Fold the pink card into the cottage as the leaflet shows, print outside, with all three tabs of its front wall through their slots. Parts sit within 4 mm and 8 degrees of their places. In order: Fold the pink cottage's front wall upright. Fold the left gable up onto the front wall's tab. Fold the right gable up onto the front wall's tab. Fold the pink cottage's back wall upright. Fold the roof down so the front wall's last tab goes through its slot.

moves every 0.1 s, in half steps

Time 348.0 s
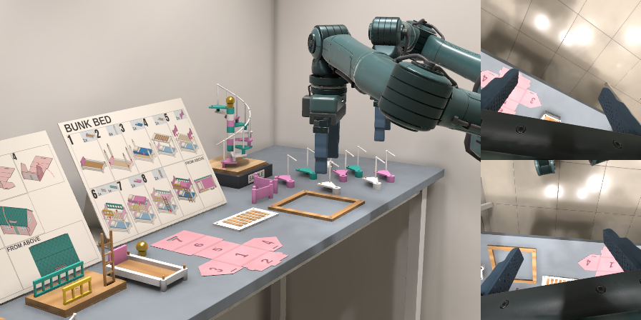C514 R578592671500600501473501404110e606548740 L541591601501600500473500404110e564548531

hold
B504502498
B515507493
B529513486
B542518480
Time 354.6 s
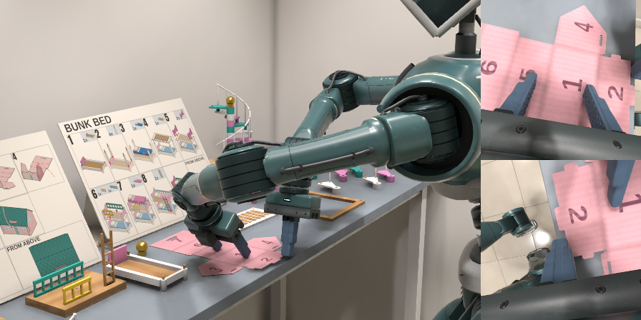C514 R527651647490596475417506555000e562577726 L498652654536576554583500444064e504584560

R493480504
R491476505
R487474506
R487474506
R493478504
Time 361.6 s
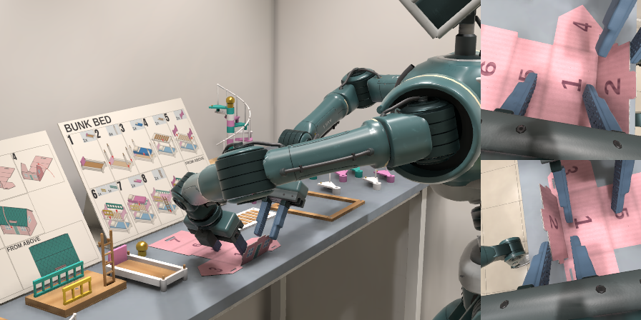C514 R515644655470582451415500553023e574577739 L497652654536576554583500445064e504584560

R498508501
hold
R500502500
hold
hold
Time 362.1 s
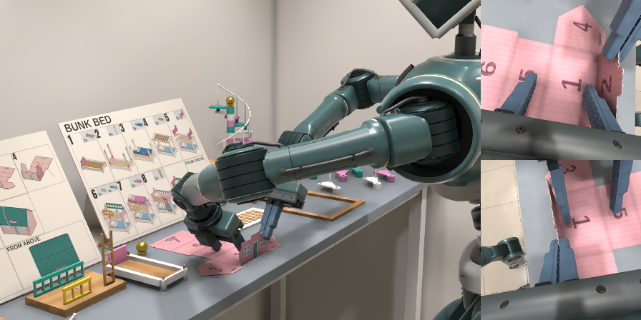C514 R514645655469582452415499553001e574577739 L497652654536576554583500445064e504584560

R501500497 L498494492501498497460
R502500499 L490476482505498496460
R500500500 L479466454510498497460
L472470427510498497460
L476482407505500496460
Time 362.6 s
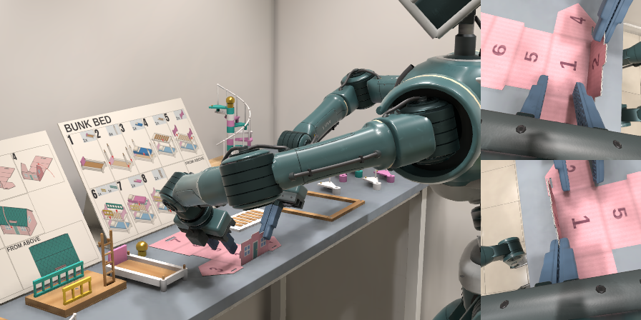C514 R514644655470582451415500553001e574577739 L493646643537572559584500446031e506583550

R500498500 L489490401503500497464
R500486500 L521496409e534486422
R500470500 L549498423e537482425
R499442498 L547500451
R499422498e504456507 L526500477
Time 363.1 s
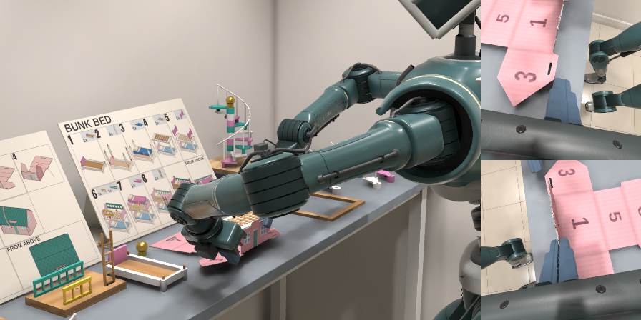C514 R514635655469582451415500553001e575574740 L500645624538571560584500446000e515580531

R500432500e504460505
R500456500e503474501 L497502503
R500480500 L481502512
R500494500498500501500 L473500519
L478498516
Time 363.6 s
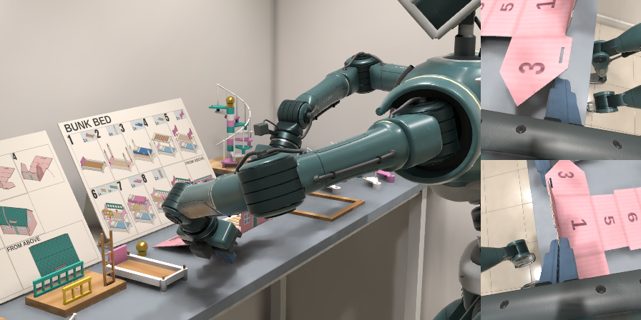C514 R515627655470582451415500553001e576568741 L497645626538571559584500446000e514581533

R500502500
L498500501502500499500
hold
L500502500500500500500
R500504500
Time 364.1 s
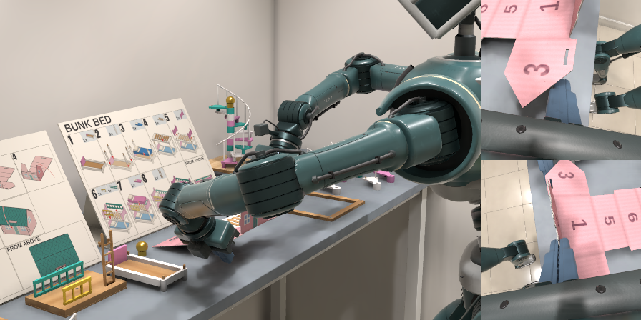C514 R514627655469582451415500553001e576568741 L496646626538571560584500446000e513581534

R500518500 L497500503
R500534500 L494500506
R500542500 L494498513
R500542500 L495498516
R500542500 L498498520
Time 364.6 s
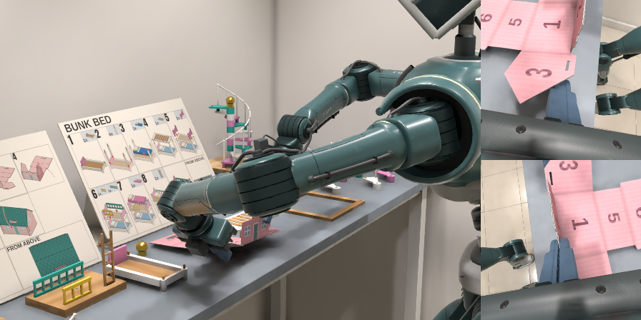C514 R514636655469581451415500553001e575573740 L495645629538571560584500446000e512582536

R501542502 L501498523
R503536501 L504498526
R502528499 L504498526
R500520500 L507498523
R500514500 L509498520
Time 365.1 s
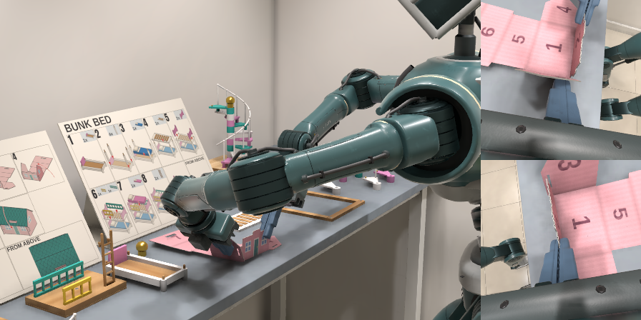C514 R514644655469581451415500553001e575577740 L496645635538571560584500446000e510582540

L509500514
L508500512
L505500509
L504500507
hold
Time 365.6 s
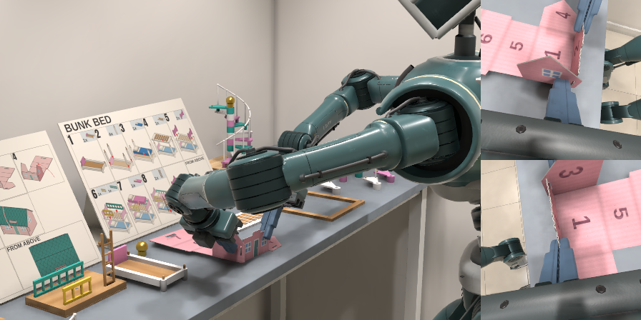C514 R514644655469581451415500553001e575578740 L498645638538571560584500446000e509582542

hold
hold
L501500504
L504500505
hold
hold
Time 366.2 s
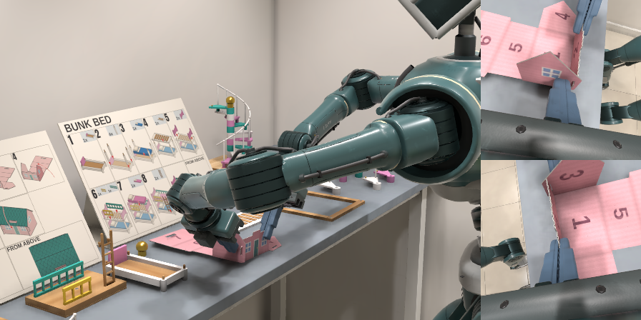C514 R514644655469581451415500553001e575578740 L498645638538571560584500446000e509582542

hold
L501472489498500501516
L507444481496500501500e505464477
L515434489495500504500e504454480
L525444505493500504500e500464494
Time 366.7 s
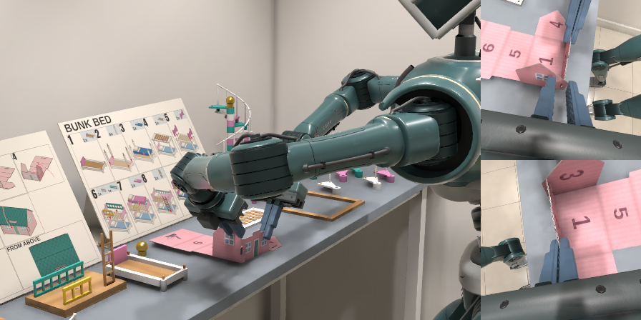C514 R514644655469581451415500553001e575578740 L501634636537573557584500446016e510576538

L529474524493500504500e493480511
Re495494497 L529510539e488498527
L526538542496500501500
L522550537496500501500
L518548530
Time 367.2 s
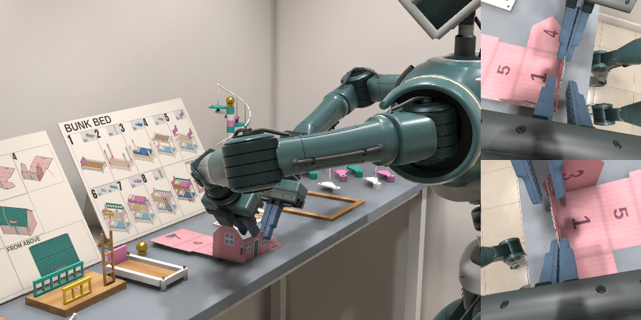C514 R514644655469581451415500553001e574577740 L508640646535576554584500446016e507576545

L514540523500500500484
L509526514
R500502500500500500511 L504514507
hold
R499502498
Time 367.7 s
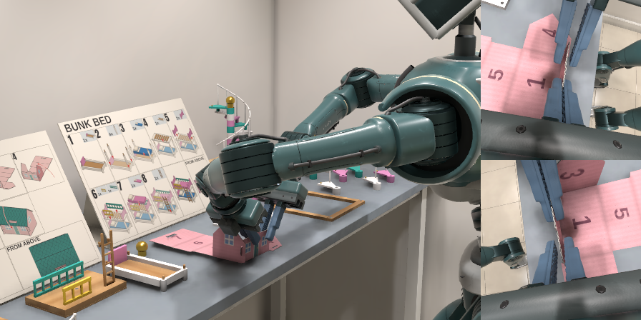C514 R515645655469582451415500553012e574577739 L509644648535576555584500446001e506579549

hold
R501500502
R506498511496500501500
R516496524491500505500
R535498550484500509500
R553500567483500512500 L501500502
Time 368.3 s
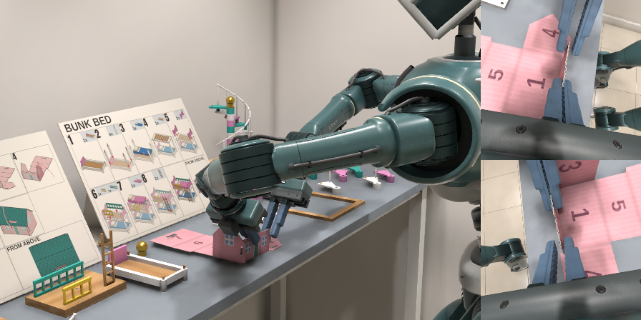C514 R518644660467577446415501553012e582578745 L509644648535576555584500446001e506579549

R561500548485500511500 L501488502
R559500515490500507500 L500470500
R542500495 L499442498
R523500493 L501424497
R505500496 L500432500
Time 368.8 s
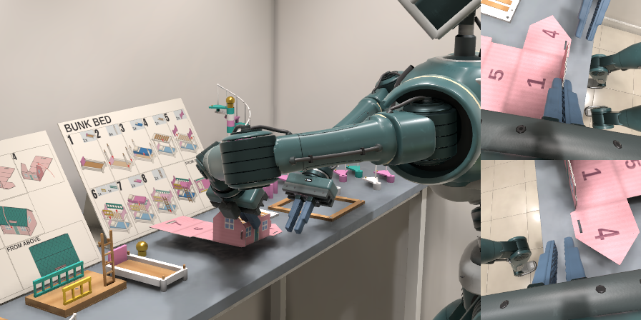C514 R530644666462571440415500553012e598581752 L509633648535576554584500446001e506574547

R495502504 L500454500e499470498
R477500514 L500480500e500486500
R467500521 Le500498500
R475500514
R491500505
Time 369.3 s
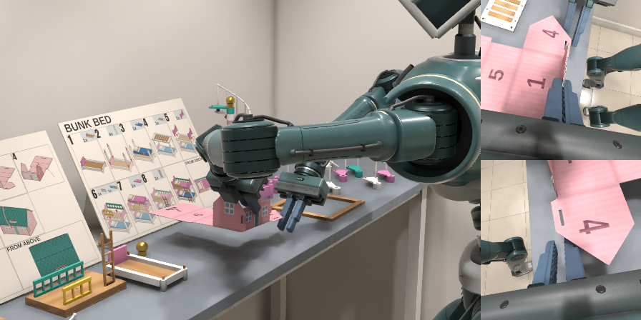C514 R526644668462571440415500553012e596580752 L509627648535576554584500446001e506570547

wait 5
L503500501
hold
hold
L500500500500502500500
L500502500
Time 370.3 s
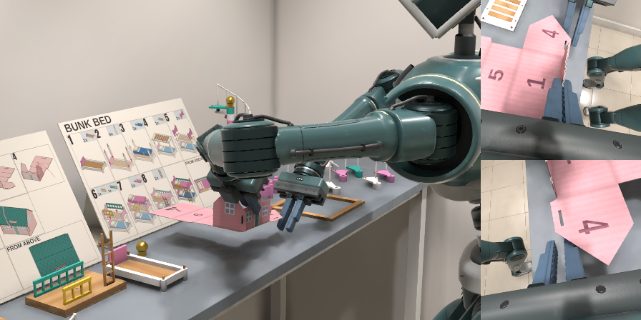C514 R526644669462571440415500553011e596580752 L509627648535576554584500446001e506570547

R496500501 L500518500
R490500503 L502534499
R484500501 L502542499
R481498500 L502542499
R476496497 L504542501
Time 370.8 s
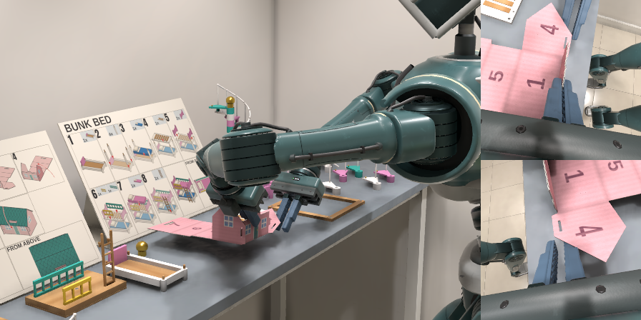C514 R523644669463571440415500553011e595580751 L509635648534576555585500447001e506574547

R471496495 L504542499
R468496491e471496488 L504536499
R469498489e474496490 L504530499
R477498486e475502487 L500522500
R481500487e480500490 L500514500
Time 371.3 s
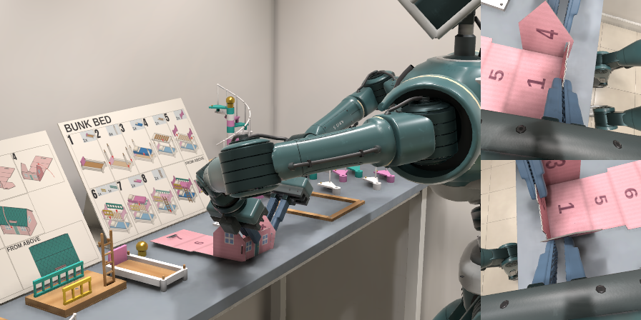C514 R516643666462571440415500553012e588580748 L509644648535576554584500446001e506579549

R488500487
R490500488 L500504500
R493500492
R495500491
hold
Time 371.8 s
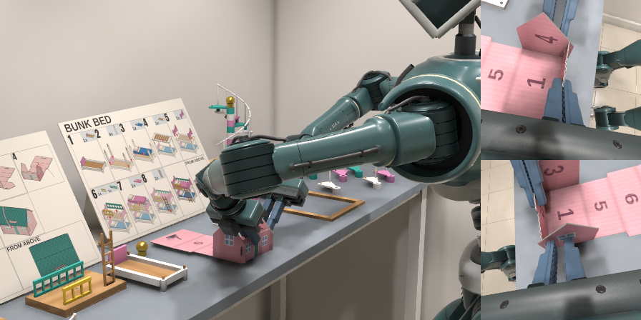C514 R514644664462571441416500553012e585580747 L509644648535576555584500446001e506579549

R496498495498500501540 L503502503
R497498503498500501540 L503492503
R496498514498500501540 L503474503
R493500519498500501540 L503446503
R491502518500500500540 L500428500e499460492
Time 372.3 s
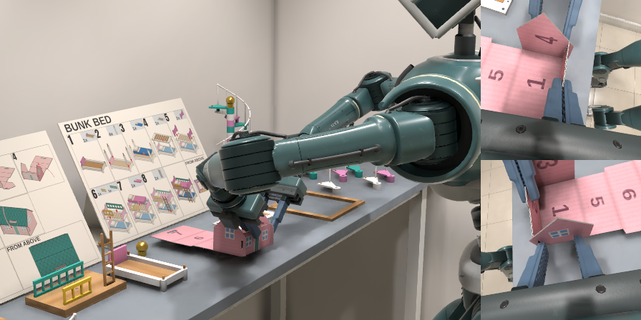C514 R513643666462570440415501553041e587580747 L510639648535576554584500446002e506576548

R491504511500500500540 L500430500
R493502504500500500540 L500448500
R497502503500500500540 L500472500500500500500
R498502501500500500540
R500502500500500500533
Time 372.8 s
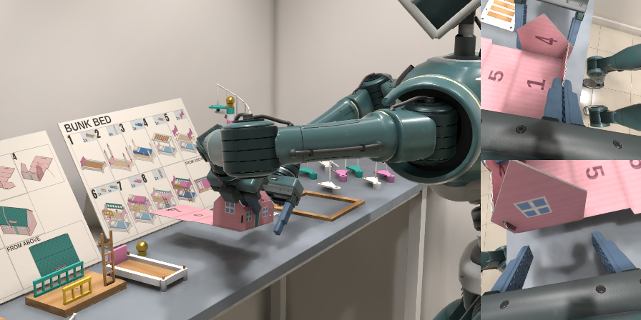C514 R511644668462570440415501553086e587581747 L510627648535577554584500446001e506570547

R500500500 L500500500
hold
hold
R491498486 L500502500
R484498476 L500506500
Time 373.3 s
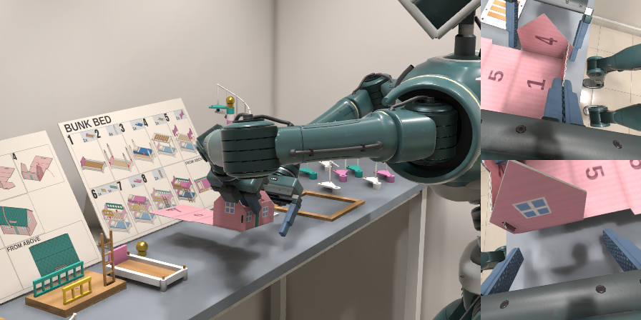C514 R511644667462570440415501553110e586581747 L510627648535576554584500446001e506570547

R486504477 L500518500
R493510490 L500528500
R499516496 L500542500
R500518500 L500552500
R502516499 L500552500
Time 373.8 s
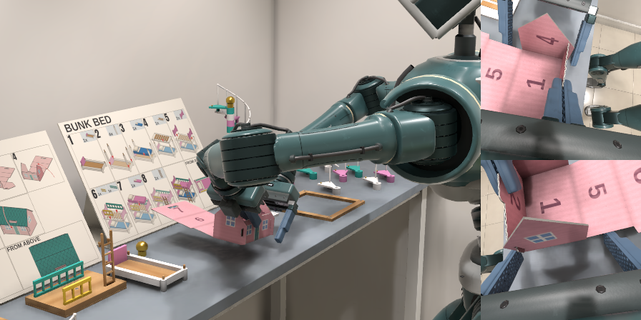C514 R509647664463571440415501553110e583583744 L510636648535576554584500446001e506575548

R503512497501500502468 L500548500501500502500
R505506496 L502538499501500502500
R505500496 L504526499501500502500
R505498496 L502514499
hold
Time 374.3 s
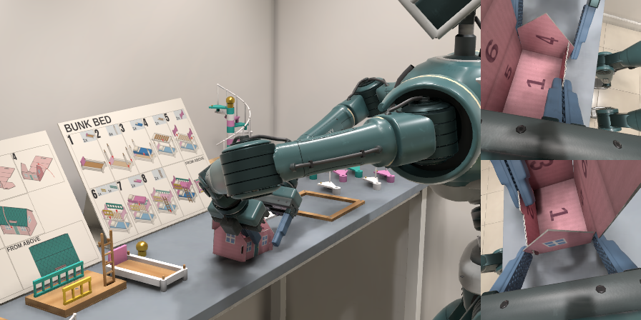C514 R510649663462570440415500553081e583583744 L510644648533576556584503446001e506579548

hold
R500502500
R500502500500500500496
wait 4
L500500500500500500500
hold
hold
hold
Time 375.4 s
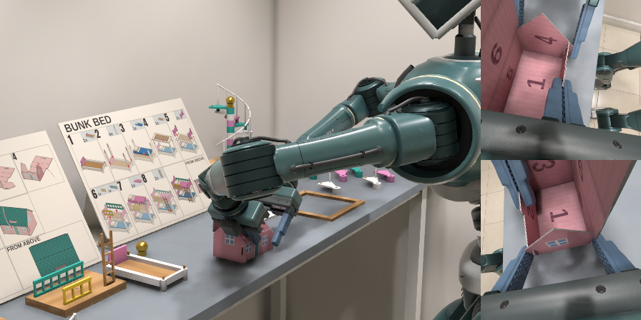C514 R510649663462570440416500553081e583583744 L510644648534575557584503446001e506579547

L500500500498500501511
L502502499
L502504499498502501500
L500502500498502501500
L500498500
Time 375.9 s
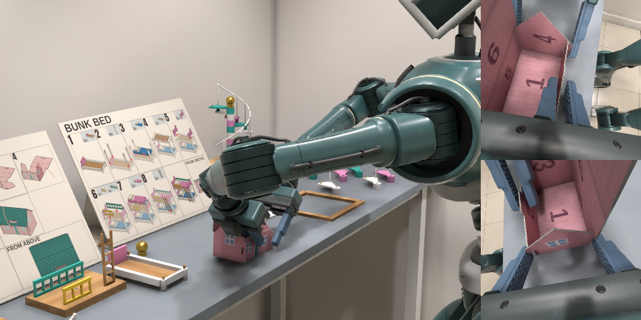C514 R510649663462570440416500554081e583583744 L510645648534576555584502446012e506579548

L497492497
L492476488499500498500
L481448473501500496500
L468428460503500495500
L458424453504500494500
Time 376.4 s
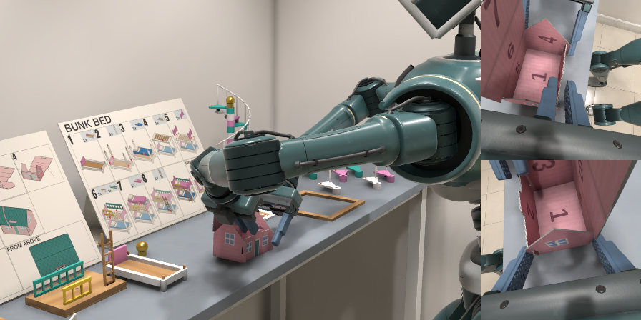C514 R510649663462570440415500553081e583583744 L506635643535575556584501446012e508575543

L442434458506500494488
L427448475506500494500
L416462500507500496500
L412474526e476494556
L427482548
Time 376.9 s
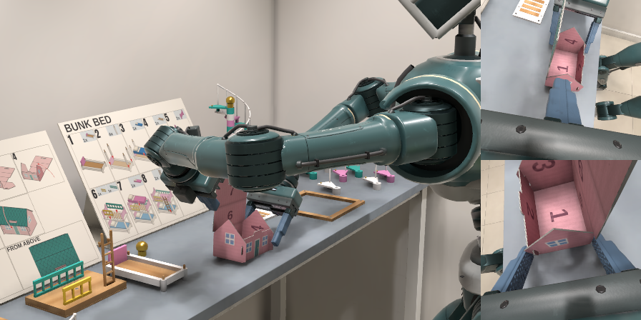C514 R510649663462571440416500554081e583583744 L486622639538570560584500446000e507573545

L463488568
L502496577
L538498574
L566502556
L584506519
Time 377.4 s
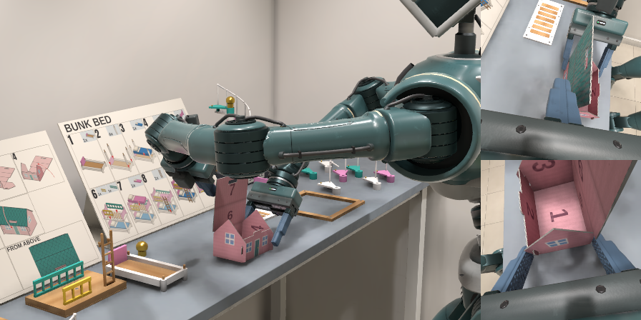C514 R510649663462570440415500553081e583583744 L489620657538571559584500446000e503573558

L588512487e509492457
L580524468e513496450
L566536469e514508453
L548544472e511514469
L533546479
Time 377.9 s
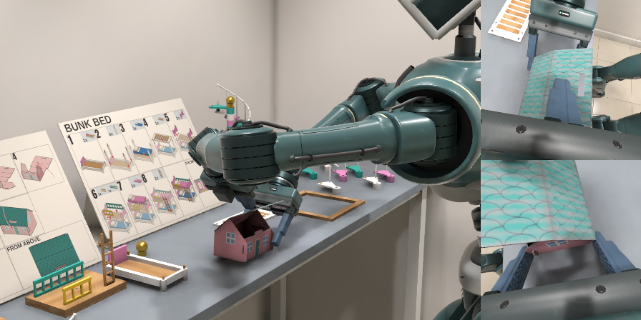C514 R510649663462570440415500553081e583584744 L508627651537571560584501446000e506573547

L523544486
L512536492
L507526496
L500518500
L496510501
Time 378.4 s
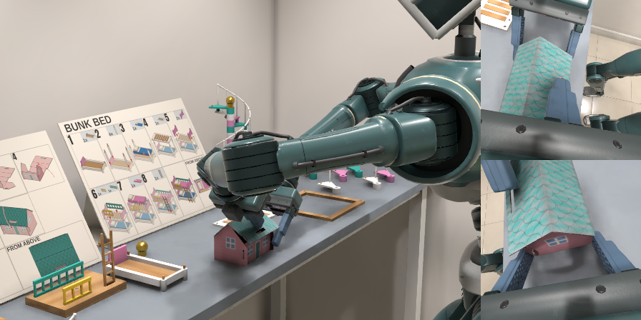C514 R510649663462571440415500553081e583584744 L511635649538571560584500446000e507577545

L494506502
L494506502
R500500500 L495508504
L497508503
L498506501
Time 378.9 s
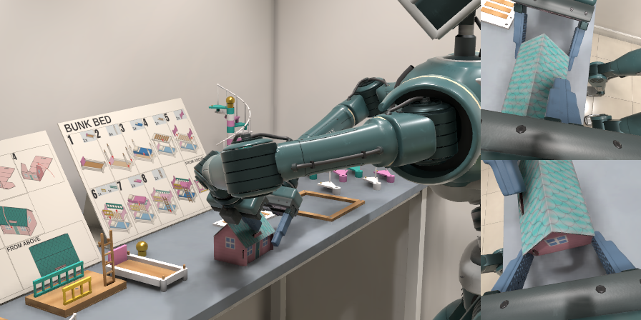C514 R510649663462571440416500554081e583584744 L510637650538571560584500446000e507578546

hold
L500506500
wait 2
R500500500500500500530 L505498496
R503498501 L508490491
L504478480
R504494505 L496464468500500500540
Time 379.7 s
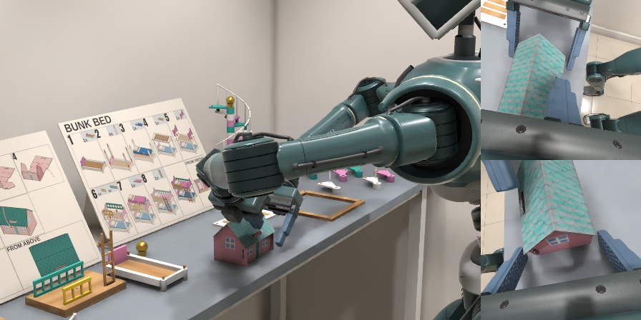C514 R511648663462571440416500554101e583583745 L511634647538571559584500446000e507577544

R512478517 L482452455500500500540
R521460533 L471442448500500500540
R530440547 L461440445500500500540
R534426552 L457440444500500500540
R533420550 L456448449499500498540e514478472
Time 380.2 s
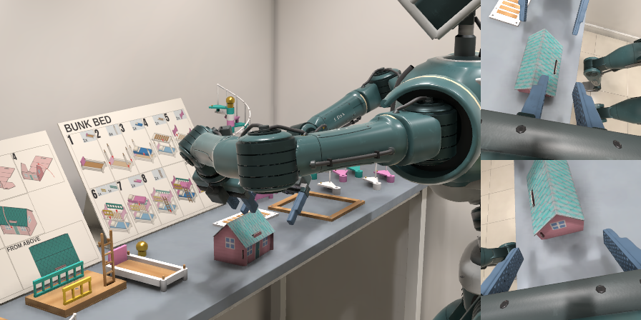C514 R517636673462571440416500554110e594577751 L503620634538571560584500446039e513572533

R529424543 L461460456499502498540
R519440532 L471474469500502500540
R512462519 L482486483500500500540
R507482508 L491494492500500500540
R501494504 L497498497500500500535
